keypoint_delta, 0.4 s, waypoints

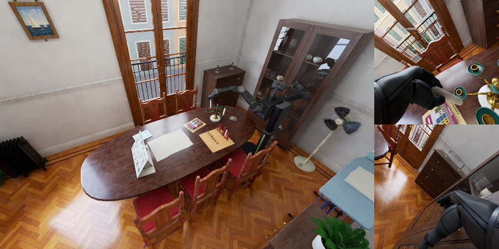R 1538 1154 2127, 0 100 0, -52 0 85, 81, tips 13 -10 103, 18 89 104, 3 90 105, -11 90 102, -24 88 86. L 354 1141 1794, 6 100 -2, 61 -5 -79, 13, tips 13 -26 105, 20 -52 105, 5 -50 105, -9 -36 47, -18 -35 43. Base. Camera 1497, 2 66 75, 100 -3 0

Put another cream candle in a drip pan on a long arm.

R500500499 L475544545493502516503500491t501485495i499506498m499508497r500500500l501501500 B500500499
